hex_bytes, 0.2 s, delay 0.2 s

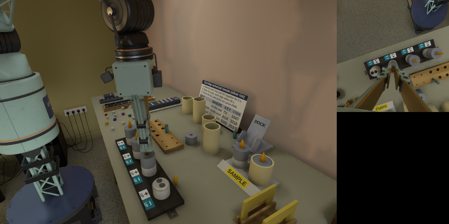R -83 307 458, 0 100 0, 1 0 100, 12. Base. Camera 430, -2 42 91, 100 6 0

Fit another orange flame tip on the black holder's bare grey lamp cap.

800800828800800800F20800800800
